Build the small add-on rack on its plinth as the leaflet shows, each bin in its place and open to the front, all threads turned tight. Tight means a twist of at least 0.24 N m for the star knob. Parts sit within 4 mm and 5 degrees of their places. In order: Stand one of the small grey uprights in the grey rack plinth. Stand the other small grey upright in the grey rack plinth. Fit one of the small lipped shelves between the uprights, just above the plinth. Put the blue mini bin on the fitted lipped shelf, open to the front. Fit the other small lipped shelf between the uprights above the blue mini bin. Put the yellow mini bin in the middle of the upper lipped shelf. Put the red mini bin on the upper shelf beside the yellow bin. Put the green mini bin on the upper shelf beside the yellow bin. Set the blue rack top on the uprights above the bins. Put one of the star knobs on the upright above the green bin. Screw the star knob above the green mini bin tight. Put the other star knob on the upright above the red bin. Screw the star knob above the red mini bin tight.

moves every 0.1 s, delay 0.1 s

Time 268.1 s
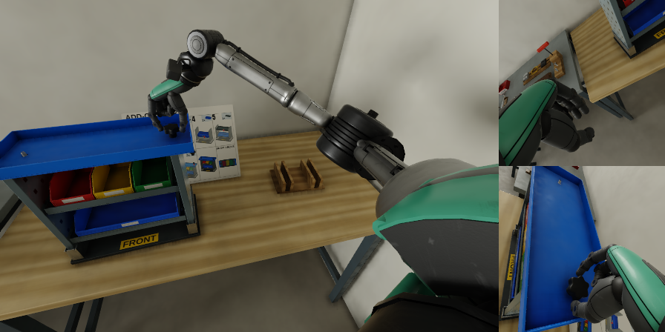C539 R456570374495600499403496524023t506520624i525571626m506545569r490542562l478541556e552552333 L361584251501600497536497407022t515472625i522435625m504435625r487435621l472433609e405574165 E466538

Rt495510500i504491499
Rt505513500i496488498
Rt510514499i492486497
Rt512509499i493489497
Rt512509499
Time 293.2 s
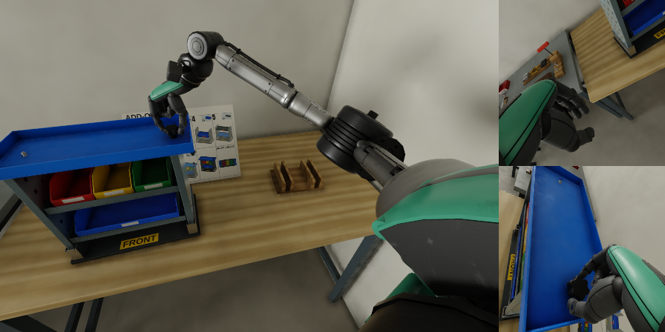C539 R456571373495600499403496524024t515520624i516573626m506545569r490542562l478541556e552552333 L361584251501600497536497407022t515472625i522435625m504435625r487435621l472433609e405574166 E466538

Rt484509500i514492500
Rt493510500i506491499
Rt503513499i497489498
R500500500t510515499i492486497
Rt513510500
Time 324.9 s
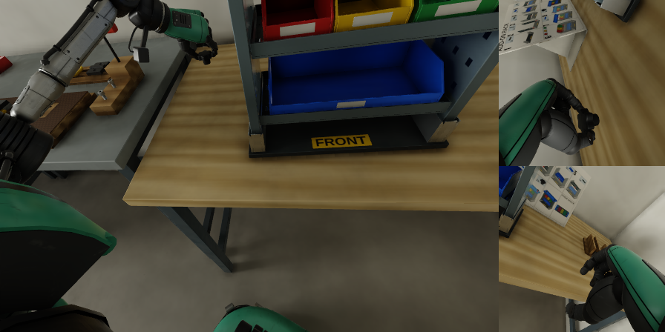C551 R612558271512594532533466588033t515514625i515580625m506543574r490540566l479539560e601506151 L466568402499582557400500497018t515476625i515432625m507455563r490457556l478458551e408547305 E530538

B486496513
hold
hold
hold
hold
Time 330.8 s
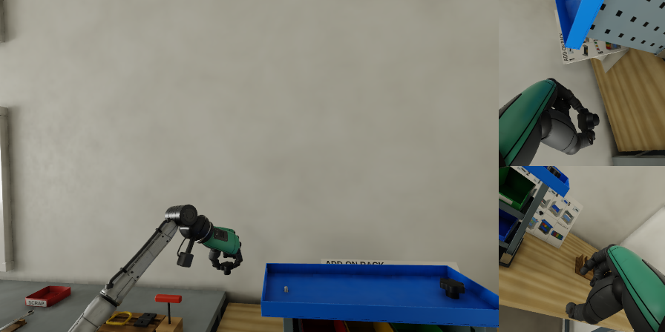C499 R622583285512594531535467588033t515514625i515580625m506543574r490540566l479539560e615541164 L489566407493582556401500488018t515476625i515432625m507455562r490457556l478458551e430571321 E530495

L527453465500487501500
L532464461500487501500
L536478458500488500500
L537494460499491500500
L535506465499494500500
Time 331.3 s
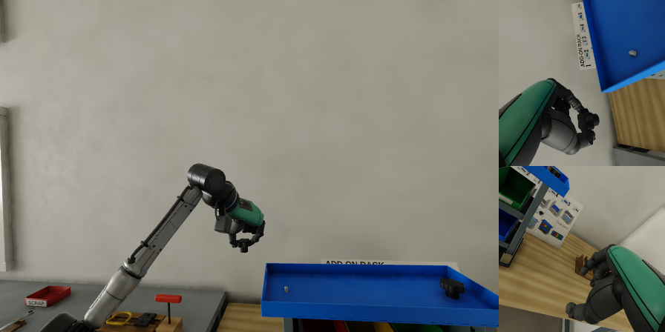C499 R622583285512594531535467588033t515514625i515580625m506543574r490540566l479539560e615541164 L503546388480582553406498467018t515476625i515432625m507455562r490457556l478458551e439564325 E530495

L533514470500497501500
L532518474
L528518478
L522515483499501500500
L514509489
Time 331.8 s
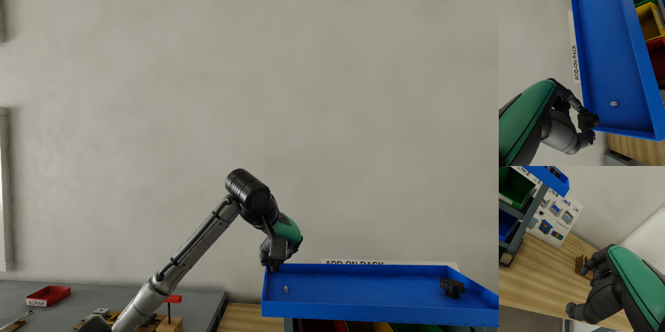C499 R622583285512594531535467588033t515514625i515580625m506543574r490540566l479539560e615541164 L520553372476582552408498461018t515476625i515432625m507455562r490457556l478458551e447567326 E530495

hold
hold
hold
hold
L500500500
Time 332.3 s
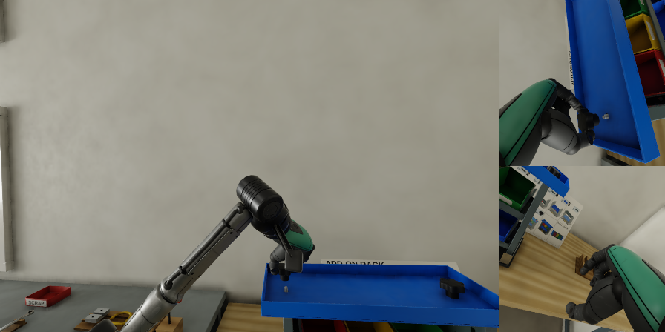C499 R622582285512594531535467588033t515514625i515580625m506543574r490540566l479539560e615541163 L523555370477582552407498462018t515476625i515432625m507455562r490457556l478458551e449568326 E530495

L500502500
L500504501
L501506501
L501506501
L501505501
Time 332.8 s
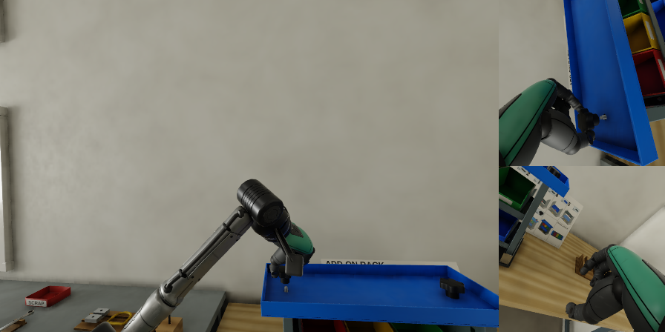C499 R622582285512594531535467588033t515514625i515580625m506543574r490540566l479539560e615541164 L523557370477582552407498462018t515476625i515432625m507455562r490457556l478458551e449569326 E530495

L500505501
L500505501
L500505500
L500505500
L500505500
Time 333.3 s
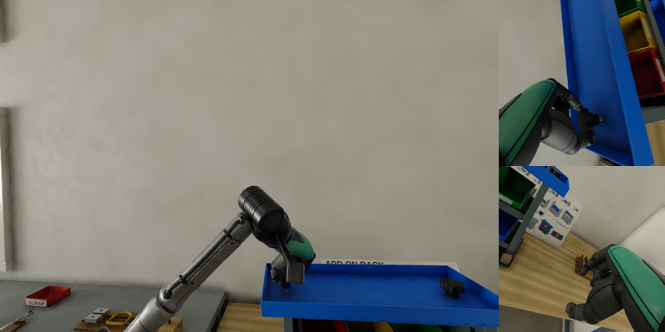C499 R622582285512594531535467588033t515514625i515580625m506543574r490540566l479539560e615541163 L524560370477582552407498462018t515476625i515432625m507455562r490457556l478458551e448571326 E530495

L500504500
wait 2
L500501500t501489498i502511498
Lt500498500i500502500
Lt500501500i500499500
L499501500500500500500t500501500i500499500
Lt500502500i500498500
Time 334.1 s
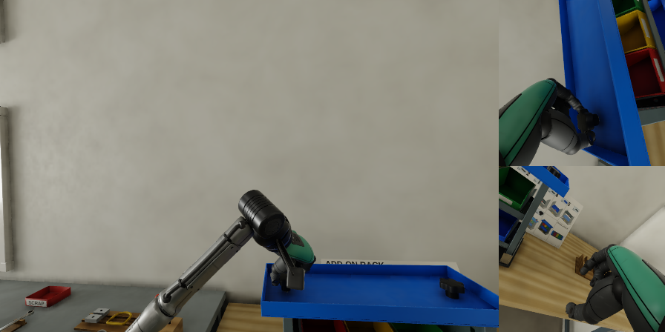C499 R622582285512594531535467588033t515514625i515580625m506543574r490540566l479539560e615541164 L524561371477582552407498462020t515478625i514430626m507455562r490457556l478458551e448572325 E530495

Lt500502500i500498500
L500499500t500506500i500493500m500501503r500502502l500501502
Lt500506500i500493500m500501507r500501504l501502503
Li501495500m500501509r500502507l501502506
Ll500500504
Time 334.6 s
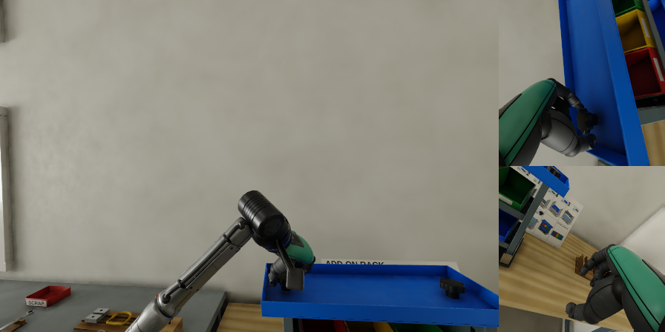C499 R622582285512594531535467588033t515514625i515580625m506543574r490540566l479539560e615541164 L524561371477582552407498462028t515483625i514423626m507456566r490458558l478459553e447572325 E530495

Lm499500504r500500504l500500503
Lm499500503r500500502l500500502
Lr500500502
hold
L500500500498500499500r500501501l501500501
L499499500494500497500r500501501
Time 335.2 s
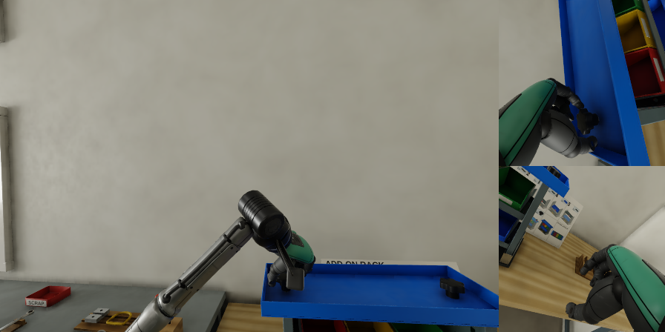C499 R622582285512594531535467588033t515514625i515580625m506543574r490540566l479539560e615541164 L524561371477582552407498462031t515485625i515422626m506457574r490459565l478460558e447572325 E530495

L499498501489500495500
L499497502485499492500l500501501
L499497503482499491500
L498498502481500491500
L498498502481500491500
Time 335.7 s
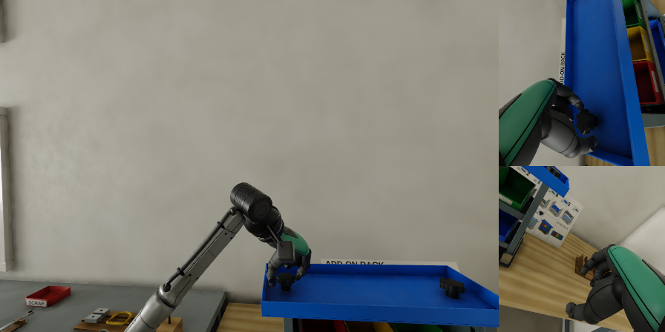C499 R622582285512594531535467588033t515514625i515580625m506543574r490540566l479539560e615541164 L524561371486593534408499462031t515485625i515422626m506457574r490460566l479461560e450571326 E530495

L498497502482500491500
L499498502483500492500
L499499502487500494500
L499499501492500496500
L499499500496500498500
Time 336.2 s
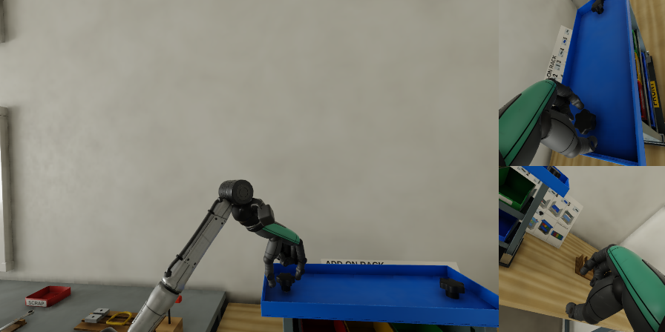C499 R622582285512594531535467588033t515514625i515580625m506543574r490540566l479539560e615541163 L523560370499600504407501462031t515485625i515422626m506457574r490460566l479461560e453571326 E530495

hold
L500500500
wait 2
L499499500
L499498500501500501500
hold
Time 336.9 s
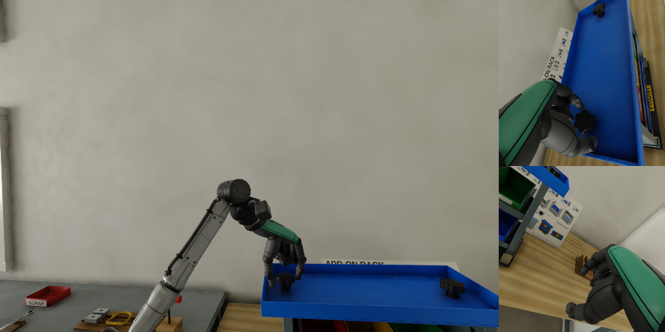C499 R622582285512594531535467588033t515514625i515580625m506543574r490540566l479539560e615541163 L523560370501600500407501462031t515485625i515422626m506457574r490460566l479461560e453571326 E530495

L500499500
L500499500
hold
Lt501496500i500504500
Lt501494500i500506500
Li500506500
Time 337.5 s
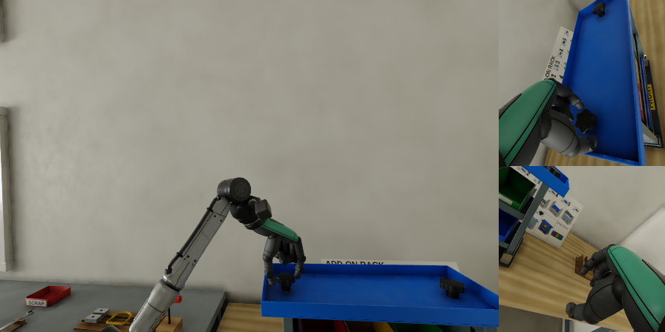C499 R622582285512594531535467588033t515514625i515580625m506543574r490540566l479539560e615541163 L523560371500600501407501462028t515483625i515424626m506457574r490460566l479461560e453570326 E530495

Lt500495499i500507499
Lt500495500i500507500
Lt500495500i500501500
hold
Lt500498499i500506499
Lt500493498i501512497m500500498r500499498l500499498
Lt500489497i501516496m500500497r500500497l501500497
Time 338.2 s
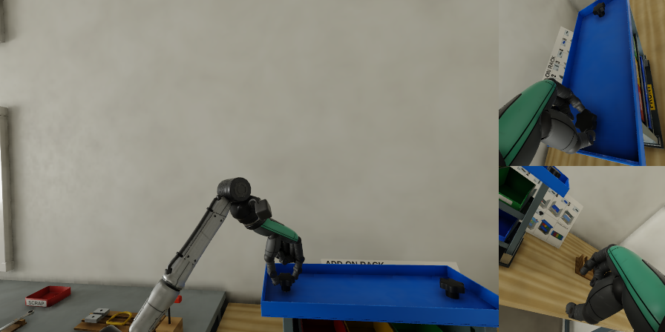C499 R622582285512594531535467588033t515514625i515580625m506543574r490540566l479539560e615541164 L523560371500600501407501462018t515476625i515428626m506457574r490460566l479461560e453570326 E530495

Lt501488497m500500497r500500497l501500497
Lm500500497r500500497l501499497
Li502514497m500500497r500500497l501500497
Lm500500497r500500497l500500498
Lm500500497r500500497l500500498
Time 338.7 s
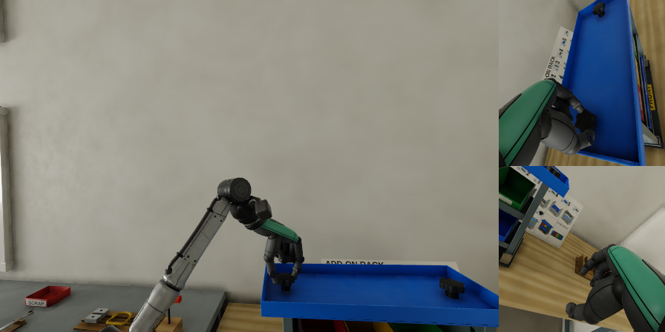C499 R622582285512594531535467588033t515514625i515580625m506543574r490540566l479539560e615541163 L523560371500600501407501463017t515475624i515430625m506457570r490460561l479460555e453570326 E530495

hold
Lm500500497r500499498l500499498
hold
Lm500499497r499499498l500499498
hold
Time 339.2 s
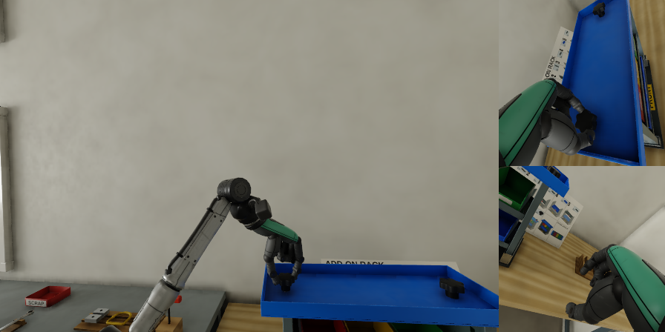C499 R622582285512594531535467588033t515514625i515580625m506543574r490540566l479539560e615541163 L523560371500600501407501463017t515475624i515430626m506456564r490459557l479459552e453570326 E530495

hold
Lm500499499r500498499l500499499
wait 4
Lt501493499i501507499m500500501r500500501l500500501
Lt500504500i500496500m500500502r500501502l500501502
Lt500505500i500495500m500500503r500501502
Lt501504500i499497500r500501502l501501502
Lm500500502r500500502
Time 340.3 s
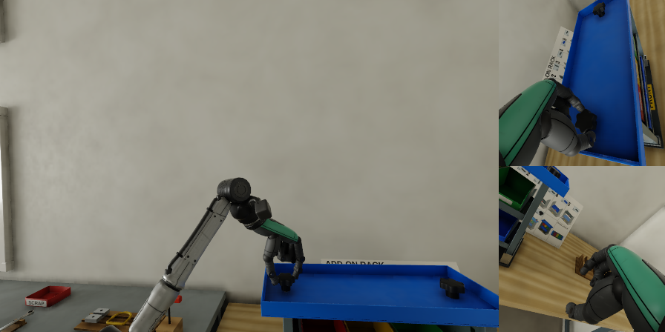C499 R622582285512594531535467588033t515514625i515580625m506543574r490540566l479539560e615541164 L523560371500600501407501462023t515479624i515426626m506455565r490458558l478459552e453570326 E530495

Lt502501500m500500502r500500502
Lt502499500i500501500l500500501
Lt501494499i501506499m500500502r500500501l500500501
Lt500486498i502514498r500500501l500500501
Lt500483497i502517497
Lt496486497i502516497r500500501
Lt496486497m500500501
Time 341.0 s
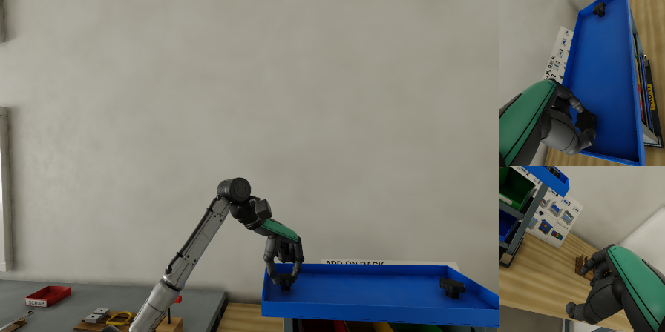C499 R622582285512594531535467588033t515514625i515580625m506543574r490540566l479539560e615541163 L523560371500600501407501462018t517475624i515430626m506455568r490458561l478459555e453570326 E530495

Lt495485497i504516496l500500501
Lt495484497i505517496
Lt495483496i506517495
Lt495481496i505518495
Lt497480497i504519495
